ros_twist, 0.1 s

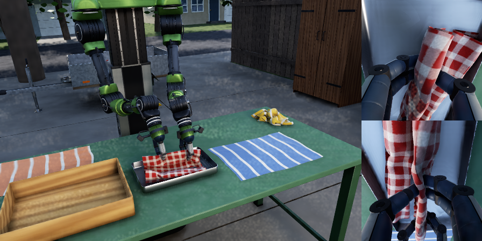R 616 -56 80, 2 12 -99, -100 4 -2, 0, tips 0 -6 144, 12 7 146, -12 8 146. L 630 56 54, 2 0 -100, 100 0 2, 0, tips 0 6 143, 12 -7 145, -12 -8 145. Base. Camera 1601 -354 673, -86 34 -39, 39 92 -5

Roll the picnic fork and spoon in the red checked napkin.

right_twist: {linear: {x: -0.071, y: 0.001, z: -0.023}, angular: {x: 0.00, y: 0.31, z: -0.01}}
right_gripper: {position: 0.000}
right_thumb: {thumb_x: 0.000, thumb_y: 0.000, thumb_z: 0.000}
right_index: {index_x: 0.000, index_y: 0.000, index_z: 0.000}
right_middle: {middle_x: 0.000, middle_y: 0.000, middle_z: 0.000}
left_twist: {linear: {x: -0.078, y: 0.002, z: -0.028}, angular: {x: 0.02, y: 0.30, z: 0.00}}
left_gripper: {position: 0.000}
left_thumb: {thumb_x: 0.000, thumb_y: 0.000, thumb_z: 0.000}
left_index: {index_x: 0.000, index_y: 0.000, index_z: 0.000}
left_middle: {middle_x: 0.000, middle_y: 0.000, middle_z: 0.000}
cmd_vel: {linear: {x: 0.000, y: 0.000}, angular: {z: 0.00}}
